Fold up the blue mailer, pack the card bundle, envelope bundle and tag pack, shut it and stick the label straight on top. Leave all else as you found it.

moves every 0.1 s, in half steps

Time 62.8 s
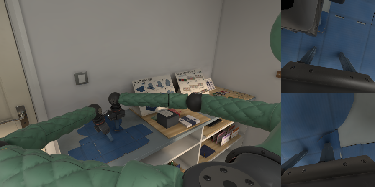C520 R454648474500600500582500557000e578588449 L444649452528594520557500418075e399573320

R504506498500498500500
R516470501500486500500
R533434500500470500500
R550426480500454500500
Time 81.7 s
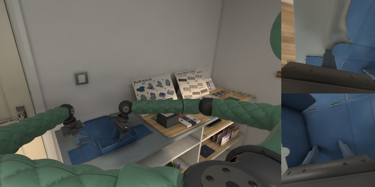C520 R457649442472594480443500582067e600597455 L400647436515598510581482556000e395566307

L517474507519500475500e498522486
L521470512517502476500e499514494
L527470514511502486500e502510508
L530472517e503502521
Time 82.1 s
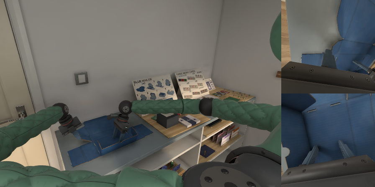C520 R457649442472594480443500582067e600597455 L403641438527594519577467554000e395568302

L534476521497500504500e506496537
L538482524492500511500
L538492524488500517500
L538502524485502520500
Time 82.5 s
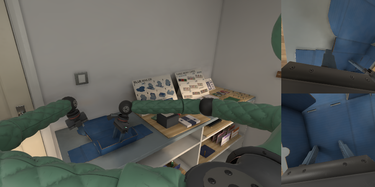C520 R457649442472594480443500582067e600598455 L410637442518598513580478556000e396565309

L538502524484502523500
L541498525484500523500
L544506528485500520500e524488579
L545514530490500516500
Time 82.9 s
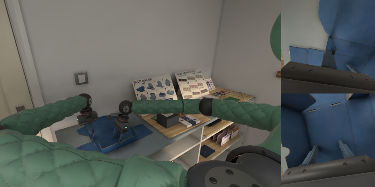C520 R457649442472594480443500582067e600597455 L418639448503600502582497557000e399561322

L542528527494500510500
L534538521
L524542513
L514538507
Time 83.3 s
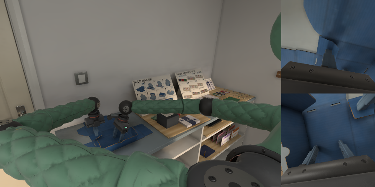C520 R457649442472594480443500582067e599597455 L424647452500600500582500557000e402564330

L508524503
L504506500
L496482497e503494507
Re490512494 L488452494500500500514e501482502
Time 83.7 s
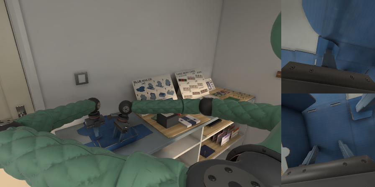C520 R457649442472594480443500582067e599597455 L423646452500600500582500557000e403564330

L474426492494500496500e501474506
L467422491487500491534
L463434493482500486500
L467458491478500486500
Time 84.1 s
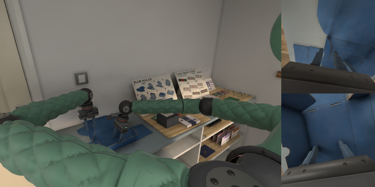C520 R457649442472594480443500582067e600597455 L416632451508599490582500557034e403559330

L478492495481500487500
L488516497484500490492
L496532497490500494500
L502530499
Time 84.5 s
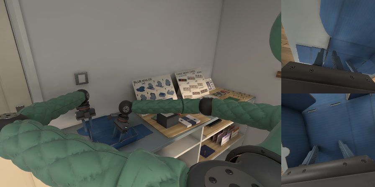C520 R457649442472594480443500582067e600597455 L413636450514597480582500557026e405561335

L501518497
hold
hold
L502498499500500500486
hold
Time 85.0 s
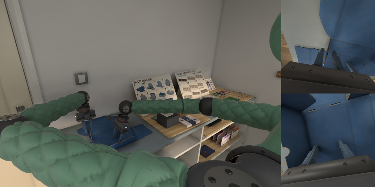C520 R457649442472594480443500582067e600597455 L413638450514597480582500557026e405563335

hold
L503496501
hold
hold
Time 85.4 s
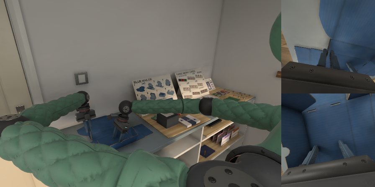C520 R457649442472594480443500582067e600597455 L413638450514597480582500557012e405563336

hold
hold
L502498499501500502497
hold
L502496499500500500497
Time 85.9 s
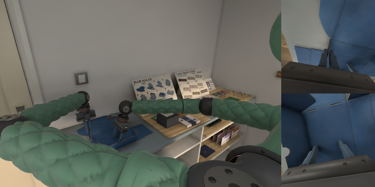C520 R457649442472594480443500582067e600597455 L413638450514597481582500557003e405562335

hold
L502496499500500500497
hold
hold
L501496497498500501505
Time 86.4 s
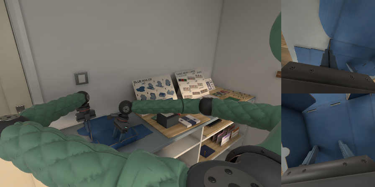C520 R457649442472594480443500582067e600597455 L413638450514597481582499557002e405563335

hold
hold
L505494496501500502500
L506490490502500504500e503494505
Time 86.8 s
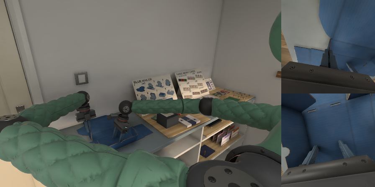C520 R457649442472594480443500582067e600597455 L414638450513597482582499557002e404562335

L512486483504500505500
L517484476507500506500
L521484470508500507500
L526486466508500507500
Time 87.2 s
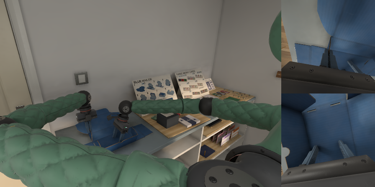C520 R457649442472594480442500581067e599597455 L416635445508599489582500557003e401560328

L528490465511500508505
L529496464511502508505
L530504461511502508500
L530510461511502508500
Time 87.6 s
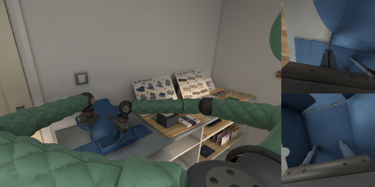C520 R457649442472594480442500581067e599597455 L421635438501600499582500558003e398559317

L528518465511502508500e492508475
Re489518492 L526522470511500508500e494506478
L523526474510500506500
L518528478507502506500
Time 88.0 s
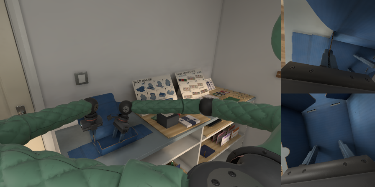C520 R457649442472594480442500581067e599597455 L425638433494599509582500557003e396559309

L513524485504502505500
L510522489503500501500
L507518492
hold
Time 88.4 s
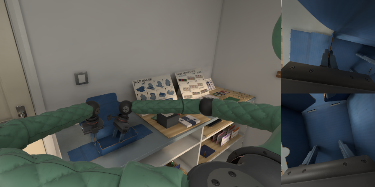C520 R457649442472594480442500581067e599597455 L427640431492599511582500557003e395560306

hold
L503510501500500500500
hold
hold
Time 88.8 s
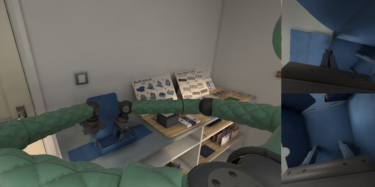C520 R457649442472594480442500581067e599597455 L427640431492599512582500557002e395560306

L503514496497500499500
L506518493496498497500
L509522491496498497500
L509524491496500495500
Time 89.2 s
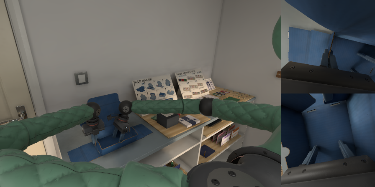C520 R457649442472594480442500581067e599597455 L428642429493599510581500558003e395561306

L506526493494500496500
L504528498494500496500
L501530502496500495500
L499530503496500495500
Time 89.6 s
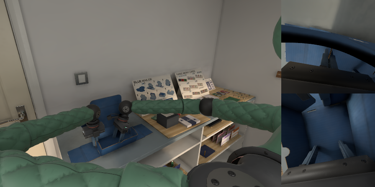C520 R457649442472594480442500582067e599597455 L428646429495600507581500558003e395563307

L499526503
R504514500502502499504 L500524500
R511488504505502496500 L502524499
R520454506510502493510 L502524499e503504516
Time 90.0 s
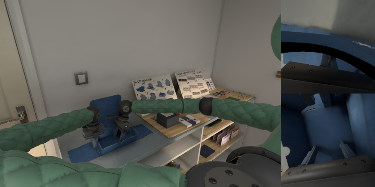C520 R458648443474595482443500582078e599597455 L428650429496600506582500558003e396564308

R530410508514500491500 L503522496e504504518
R542388509517500490519 L505518497e503516512
R567408501528502489500 L503520496e503518512
R592442494539502488513 Le503512516
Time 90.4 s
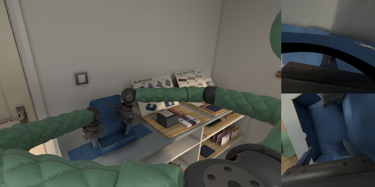C520 R473628443482598503444487581110e608578461 L428650429496600506581500558003e396563308

R598488496539502488500
R589516500533502491500
R558532506520502495500e529496504
R528540507e511510499 Le504514514
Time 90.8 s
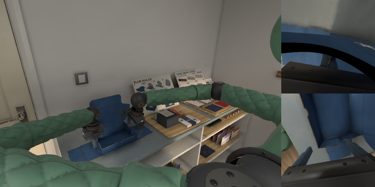C520 R485632444486597519444476579110e615575463 L428650429496600506581500558003e396563308

R510528506502500499500e504514498
R504514503
R503502501
hold
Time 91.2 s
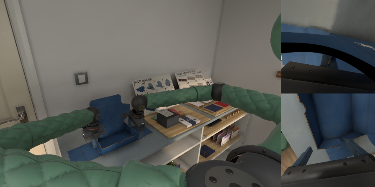C520 R486636445486597520444476579110e616576463 L428650429496600506581500558003e396563308

hold
hold
R494496512496500497500 L505520496500500500490
R487496524496500495500
R483496530494500496500
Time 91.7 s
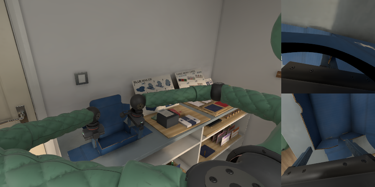C520 R484635447488598518443478579110e614576463 L428650429496600506581500558003e396563308

R484496527495500498500
R485494525496500497500
R488496521496500497500
R493502514496500497500
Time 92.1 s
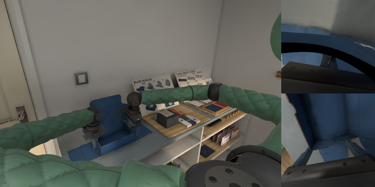C520 R480635453490599514443483580110e611576462 L428650429496600506581500558002e396563308

R497508508496502497500
R500512504497500499500
R501516502
R503516501500500500500
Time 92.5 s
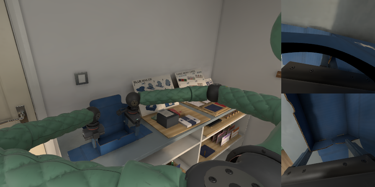C520 R480637454491599512442485580110e610578462 L428650429496600506581500558002e396563308

R502518499 L505518497500500500518
R502518499 L506506499
L509490500500500500522
L512464503496500497500
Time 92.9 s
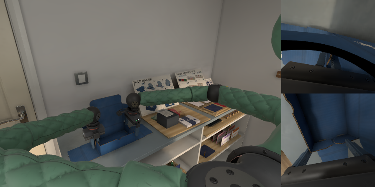C520 R480638454490599514443483580110e610578462 L428649429496600506581500558025e396563308

L514432507494500496500
R504516500 L511408504494502496500e505470515
L498400496494500496493e501464502
L466422474496500497500e496474478
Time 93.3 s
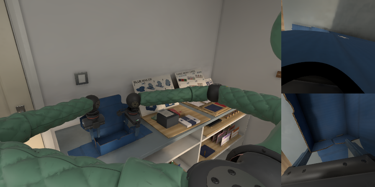C520 R480638454490598514443483580110e611578462 L429632430499600501582500558024e396557308

L436458449496500497485
L415488434
L410512432500500500491
L410530432e493516439
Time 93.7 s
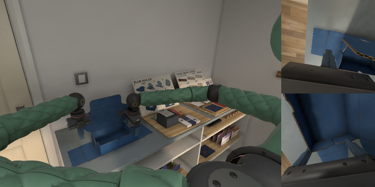C520 R480638454490598514443482580110e611578462 L412628417500600500582500558000e393557293

L421540440e496514449
R504516500 L438558454e499516470
L459570471
L475560485
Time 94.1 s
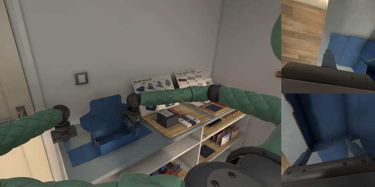C520 R480638454490598514443482580110e611578462 L398641407500600500582500558000e393560283

L484546490
L494526492
L498508496
hold
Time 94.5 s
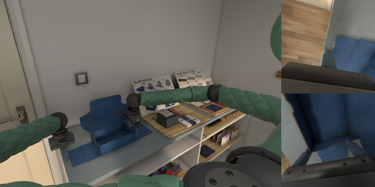C520 R480638454490598514443482580110e611578462 L396648406500600500582500558000e393562282

hold
hold
L500506500
L500512500
L503514501
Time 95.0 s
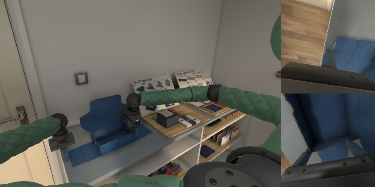C520 R480638454490598514443482580110e611578462 L395650406500600500582500558000e393563283

L505508502
L509502505
L512500507
L513500509
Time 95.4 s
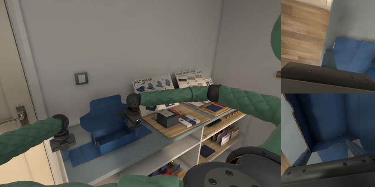C520 R480638454490598514443482580110e611578462 L396651406500600500582500558000e393564284

L510500506501500497500
L508494503509500487500
L508486503518500474500
L508480503527500463500
